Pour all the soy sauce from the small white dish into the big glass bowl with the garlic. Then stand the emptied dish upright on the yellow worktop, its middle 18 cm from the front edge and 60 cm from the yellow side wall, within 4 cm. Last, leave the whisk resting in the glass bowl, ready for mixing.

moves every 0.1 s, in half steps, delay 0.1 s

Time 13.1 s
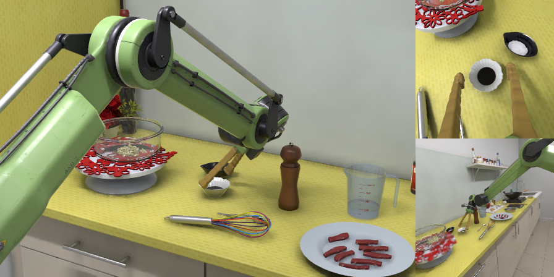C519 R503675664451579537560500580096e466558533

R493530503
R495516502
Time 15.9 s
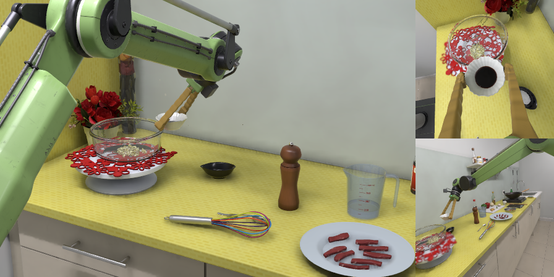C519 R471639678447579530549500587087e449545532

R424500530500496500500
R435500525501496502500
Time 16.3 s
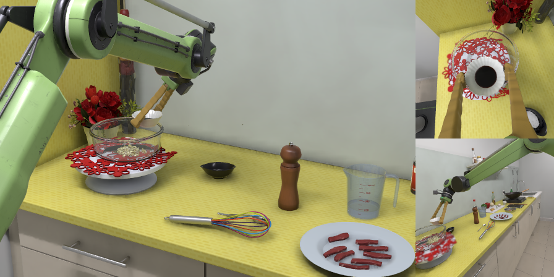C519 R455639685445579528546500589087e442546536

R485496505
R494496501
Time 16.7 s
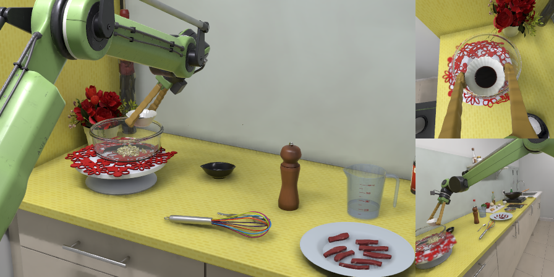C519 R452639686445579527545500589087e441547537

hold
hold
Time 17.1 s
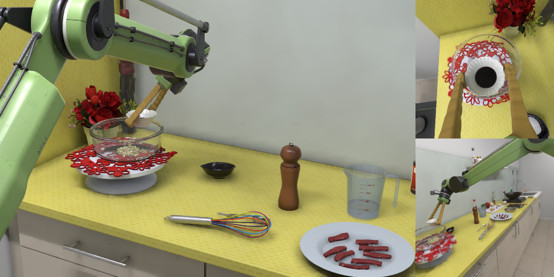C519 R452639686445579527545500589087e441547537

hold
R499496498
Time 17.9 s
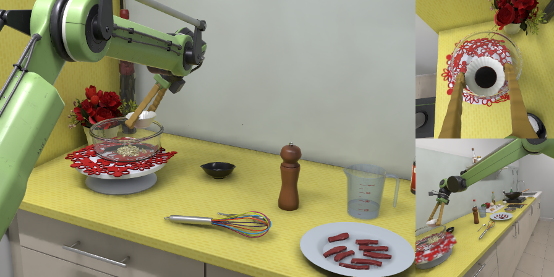C519 R452641687449583523543500591087e440548539

R497520503489490470500
R495520504489490470500
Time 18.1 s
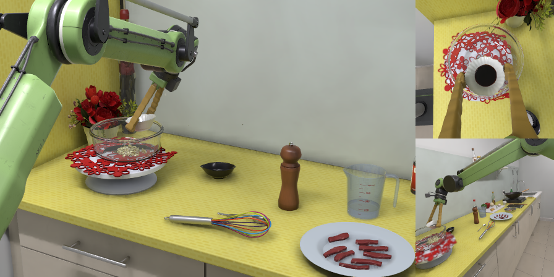C519 R452644687458589518539500592087e438549540

R497518503491490471500
R496514502494490472500
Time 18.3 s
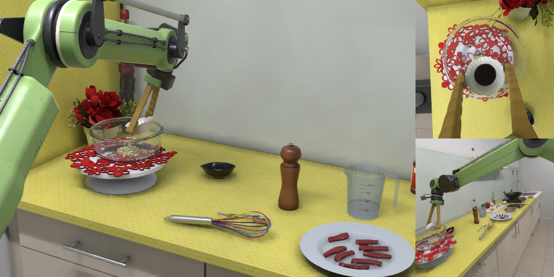C519 R452646688467594513535500594087e435552543

R499510503494492477500
R499504503494494478500
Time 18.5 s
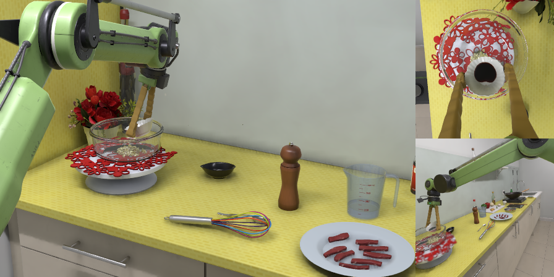C519 R452648688476597509532499595087e432553544

R501502502497494479500
R500500500497494479500
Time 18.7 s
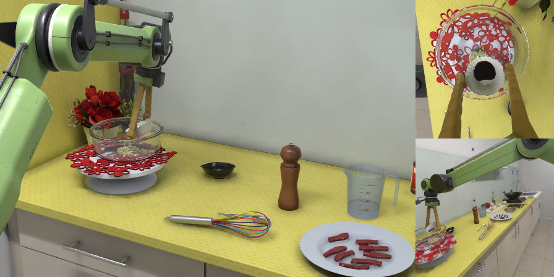C519 R452649689483598507530498595087e430554546

R500498500495494480500
R499498503495494480500
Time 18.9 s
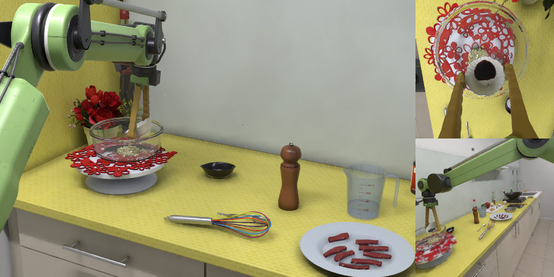C519 R452649689491599505527498596087e428554546

R498496501497494479500
R498494501497492479500
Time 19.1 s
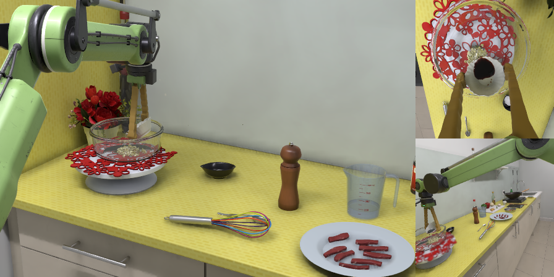C519 R452650689498600503525497597087e426555547

R500494500497494479500
R501496502498494481500
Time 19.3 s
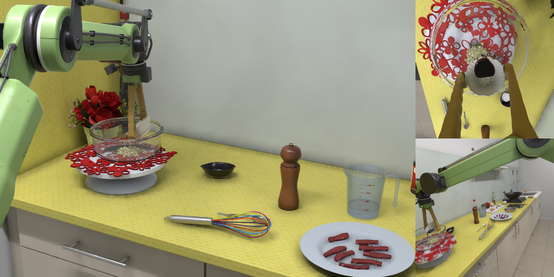C519 R452649689505600502522497598087e424555547

R498494501497494479500
R498492501497494479500
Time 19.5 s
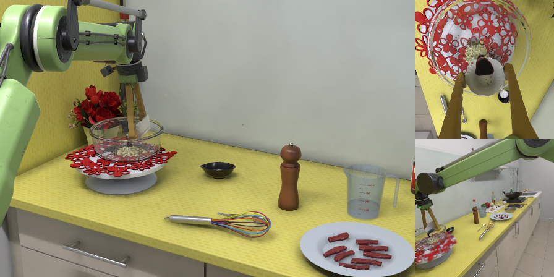C519 R452649689512599502520496598087e422555548

R498492501497494479500
R498492501497494479500
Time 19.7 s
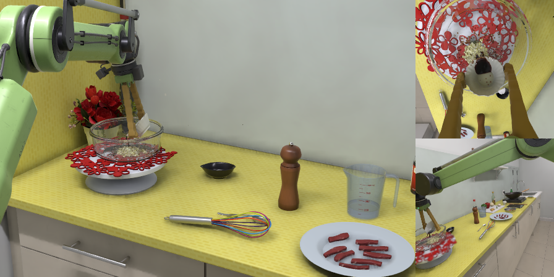C519 R452649690519598501517496598087e420555548

R498494501497494479500
R498494501497494479500
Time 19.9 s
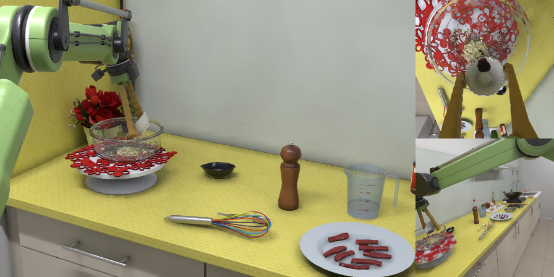C519 R452648690527596500515496599087e418555549

R496490502496492477500
R496490502495492474500
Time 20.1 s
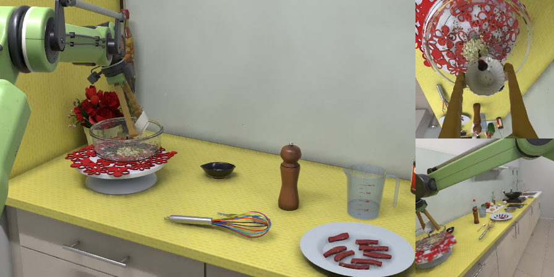C519 R452648690534594500512496599087e416556549

R496490502495492469500
R495486502496490467500
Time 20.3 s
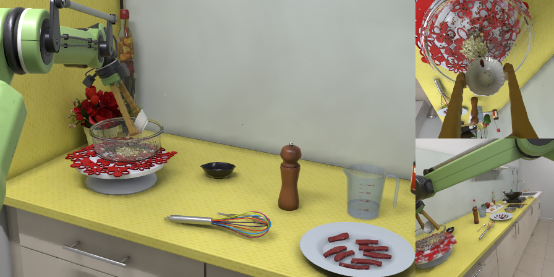C519 R452647690543590499508497600087e413557550

R495484502497488464500
R495484502497488464500
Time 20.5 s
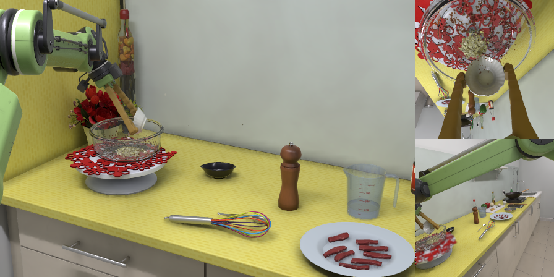C519 R451646691554584499504498600087e410557550

R495486502499488463500
R493486503500488462500
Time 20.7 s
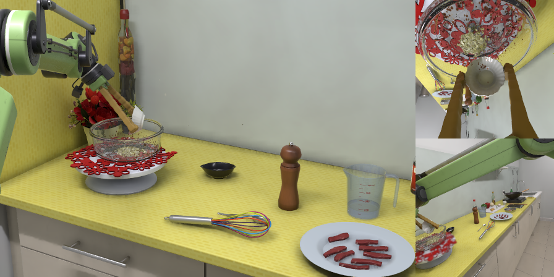C519 R451645691565576501499499600087e407558551

R492488502499490465500
R492490502500492471500
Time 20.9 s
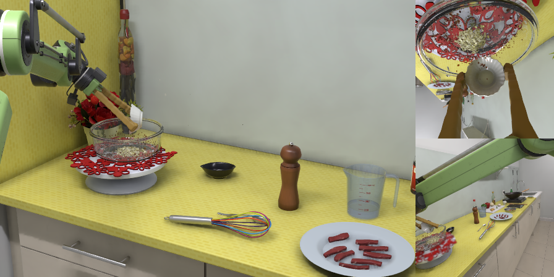C519 R451644691575566505495499600087e404558551

R496492500501492478500
R497492499501494484500
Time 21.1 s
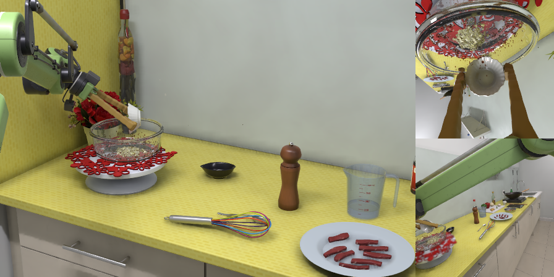C519 R450643692581559507491500600087e401559551

hold
hold
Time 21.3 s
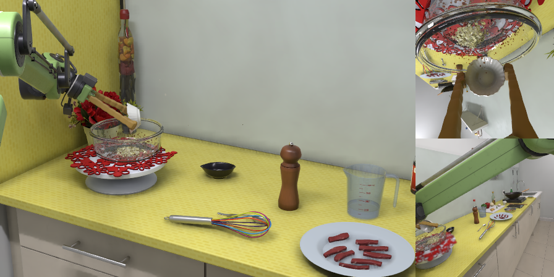C519 R450642692583555509489500599087e400558551

hold
hold
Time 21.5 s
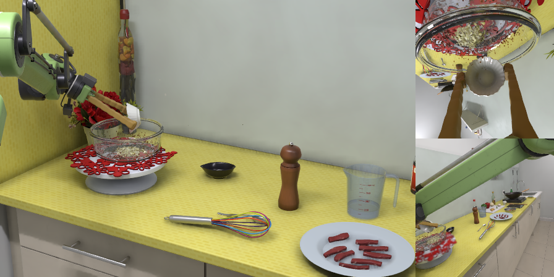C519 R450643692583555509490500599087e400559551

hold
hold
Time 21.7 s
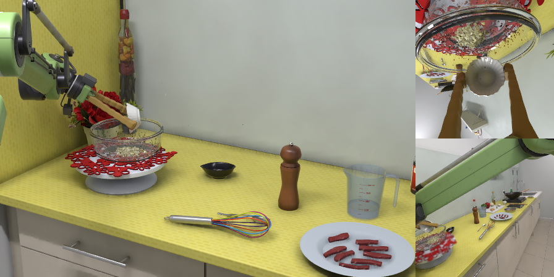C519 R450643692583555509490500599087e400559551

hold
hold
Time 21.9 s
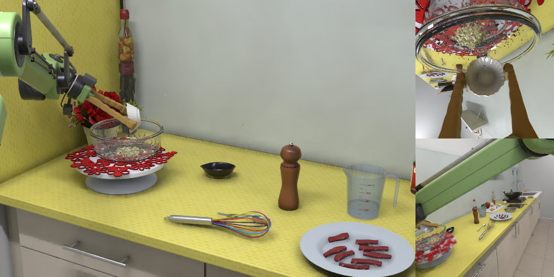C519 R450643692583555509490500599087e400559551

hold
hold
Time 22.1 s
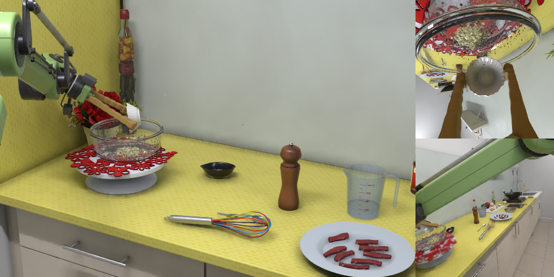C519 R450643692583555509490500599087e400559551

hold
hold
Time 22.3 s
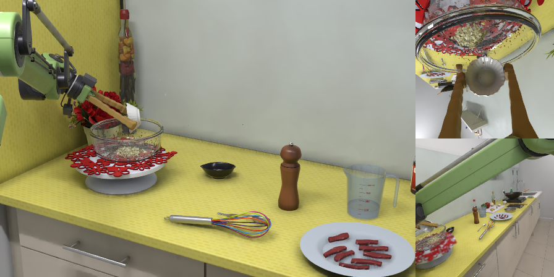C519 R450643692583555509490500599087e400559551

hold
hold
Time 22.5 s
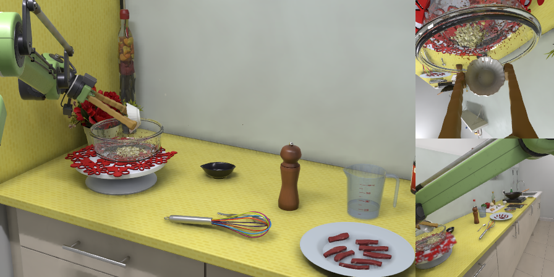C519 R450643692583555509490500599087e400559551

hold
hold
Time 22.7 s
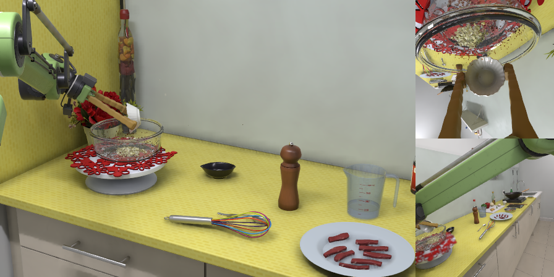C519 R450643692583555509490500599087e400559551

hold
hold
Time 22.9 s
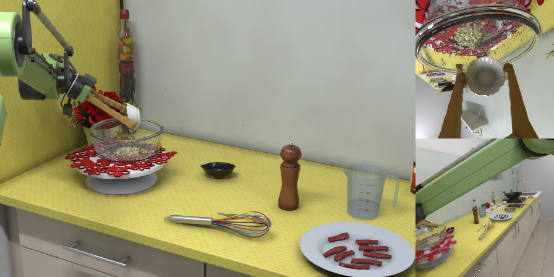C519 R450643692583555509490500599087e400559551

hold
hold
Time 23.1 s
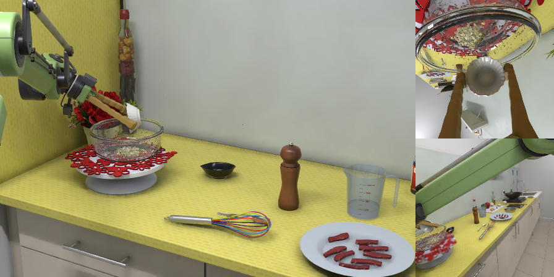C519 R450643692583555509490500599087e400559551

hold
hold
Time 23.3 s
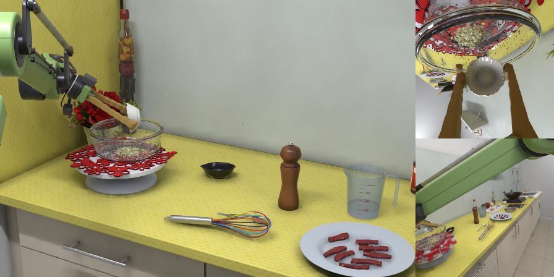C519 R450643692583555509490500599087e400559551

hold
hold
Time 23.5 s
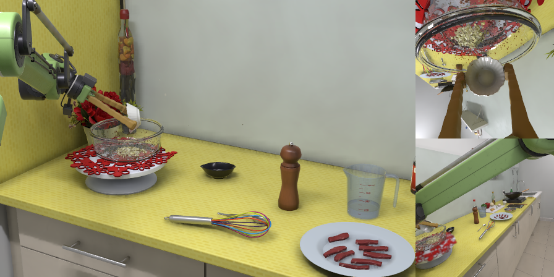C519 R450643692583555509490500599087e400559551

hold
hold
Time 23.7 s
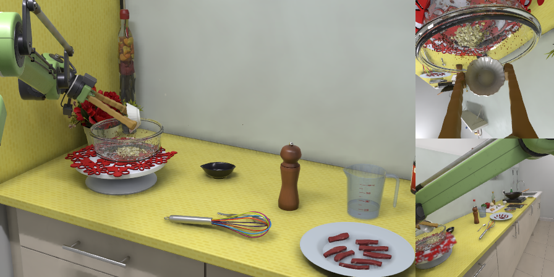C519 R450643692583555509490500599087e400559551

hold
hold
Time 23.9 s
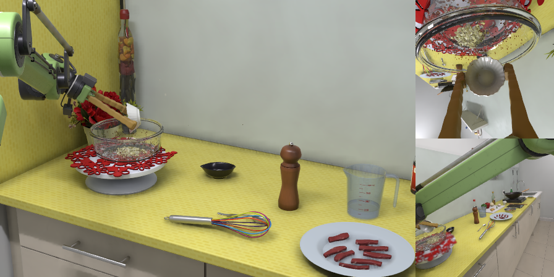C519 R450643692583555509490500599087e400559551

hold
hold
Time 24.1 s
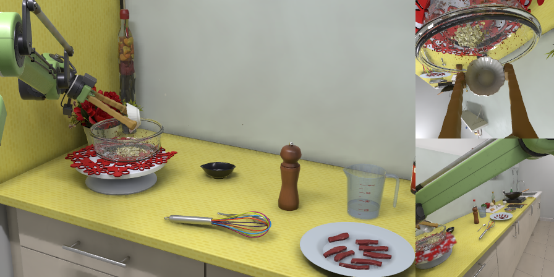C519 R450643692583555509490500599087e400559551

hold
R500498496501502506500
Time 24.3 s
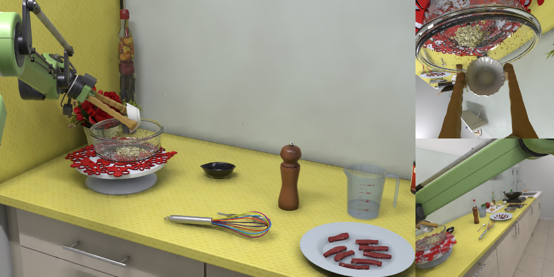C519 R450643692583555509490500599087e400559551

R500498496500506515500
R503498497498508525500
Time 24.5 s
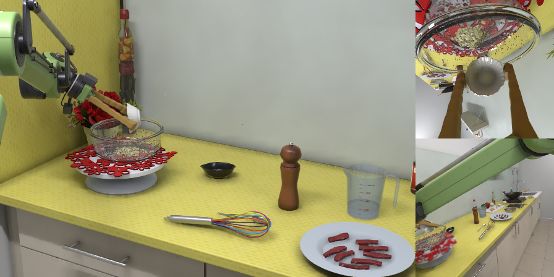C519 R450643691582557508491500600087e400558551

R505498496498510529500
R506496493500512533500
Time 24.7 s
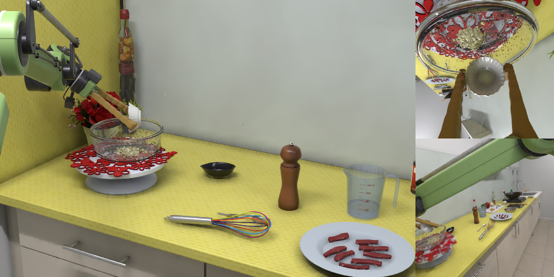C519 R450643691576565504494500600087e402558551

R504496494501512537500
R502496495503510536500
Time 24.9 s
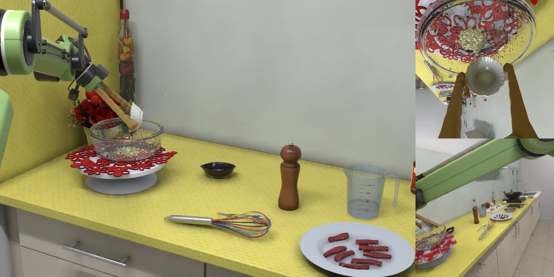C519 R451643691567574501499499600087e404558551

R505498496503510536500
R503498497506512537500
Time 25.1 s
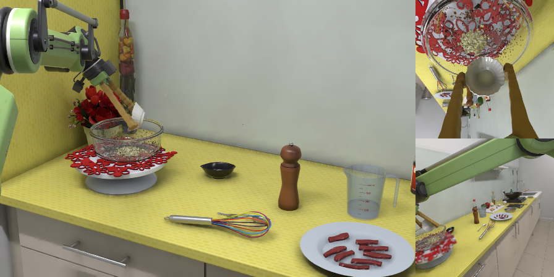C519 R451643690557582500503498600087e408557550

R505498496506512537500
R508494488506510537500
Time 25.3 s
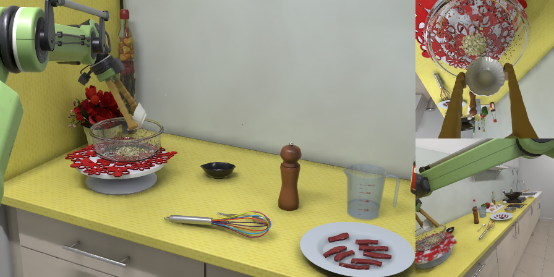C519 R452643690545589499508497600087e411556549

R513492481505512535500
R522490470503512536500
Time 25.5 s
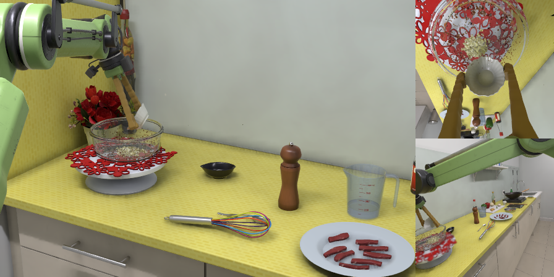C519 R452643689532595499512496599087e415554548

R526488462501512537500
R532484455501512537500
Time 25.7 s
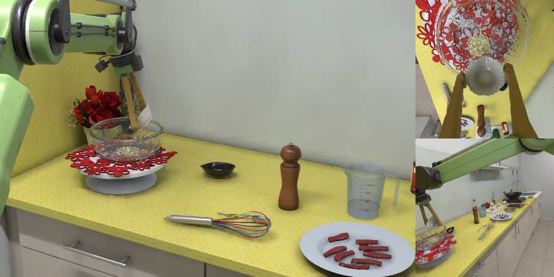C519 R455642686519598499518497598087e419551546

R534484454503512536500
R536486453506512537500
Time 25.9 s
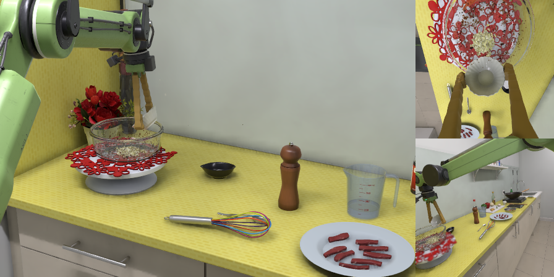C519 R458640681506600500522499597087e424547542

R534486454508512536500
R534484454509514535500
